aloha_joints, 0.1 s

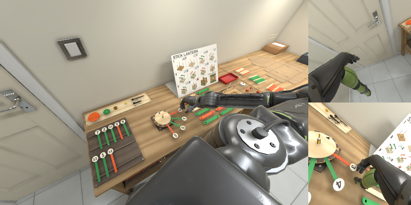R joints 93 112 -130 117 30 -25 56, 294 -504 26, 6 -1 -100, 97 -23 6, 18, tips 15 30 124, 25 64 125, 6 63 125, -10 40 66, -22 39 59. L joints -24 74 69 113 86 -100 8, 323 491 345, 0 0 -100, -100 0 0, 96, tips 15 12 123, 21 -106 124, 4 -106 125, -13 -107 122, -28 -104 102. Torso joints 444. Base. Head -41 48. Camera 79 -54 605, 51 -44 -74, -66 -75 0
[-0.416, 1.284, 1.206, 1.978, 1.494, -1.742, 0.140, 1.00, 0.015, 0.012, 0.123, 0.021, -0.106, 0.124, 0.004, -0.106, 0.125, -0.013, -0.107, 0.122, -0.028, -0.104, 0.102, 1.618, 1.956, -2.271, 2.038, 0.525, -0.436, 0.978, 0.19, 0.015, 0.030, 0.124, 0.025, 0.064, 0.125, 0.006, 0.063, 0.125, -0.010, 0.040, 0.066, -0.022, 0.039, 0.059, 0.444, 0.000, 0.000, 0.000, -0.717, 0.837]

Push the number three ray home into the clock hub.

[-0.416, 1.284, 1.206, 1.979, 1.494, -1.742, 0.141, 1.00, 0.015, 0.012, 0.123, 0.021, -0.106, 0.124, 0.004, -0.106, 0.125, -0.013, -0.107, 0.122, -0.028, -0.104, 0.102, 1.590, 1.952, -2.251, 2.021, 0.551, -0.404, 0.955, 0.20, 0.015, 0.030, 0.125, 0.026, 0.065, 0.126, 0.006, 0.063, 0.125, -0.010, 0.040, 0.066, -0.021, 0.039, 0.060, 0.444, 0.000, 0.000, 0.000, -0.716, 0.837]
